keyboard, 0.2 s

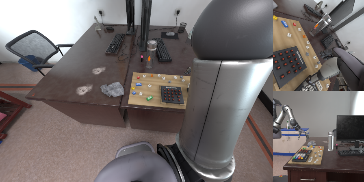R 301 380 345, 0 100 0, -22 0 97, 81, tips 13 -10 103, 18 89 104, 3 90 105, -11 90 102. Base. Camera 572, 0 82 57, 100 0 0

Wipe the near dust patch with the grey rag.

B 14 34 -1.2
